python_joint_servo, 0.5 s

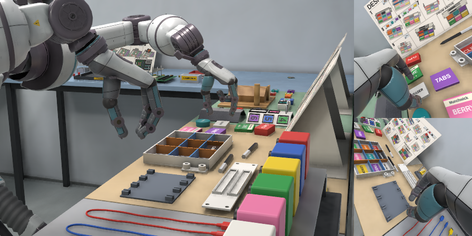R joints 149 76 -99 126 92 -62 17, 626 -272 155, 1 0 -100, 82 57 1, 16, tips 21 40 154, 30 76 154, 6 76 155. L joints -27 102 65 129 64 -66 59, 652 343 63, 1 0 -100, -100 -3 -1, 30, tips 22 -23 154, 22 -93 155, 8 -54 93. Torso joints 293. Base. Camera 1042 -1148 406, -33 91 -23, 94 34 -2
right.servo_j([2.605, 1.331, -1.726, 2.195, 1.610, -1.086, 0.305])
right.gripper.move(0.016)
right.move_thumb(0.021, 0.040, 0.154)
right.move_index(0.030, 0.076, 0.154)
right.move_middle(0.006, 0.076, 0.155)
left.servo_j([-0.478, 1.777, 1.136, 2.250, 1.114, -1.146, 1.026])
left.gripper.move(0.030)
left.move_thumb(0.022, -0.023, 0.154)
left.move_index(0.022, -0.093, 0.155)
left.move_middle(0.008, -0.054, 0.093)
torso.move(0.293)
base.move(0.000, 0.000, 0.000)

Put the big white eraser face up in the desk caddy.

right.servo_j([2.606, 1.330, -1.726, 2.196, 1.609, -1.088, 0.307])
right.move_thumb(0.021, 0.039, 0.154)
left.servo_j([-0.492, 1.755, 1.110, 2.248, 1.082, -1.121, 1.017])
left.move_thumb(0.021, -0.023, 0.154)
left.move_middle(0.008, -0.054, 0.092)
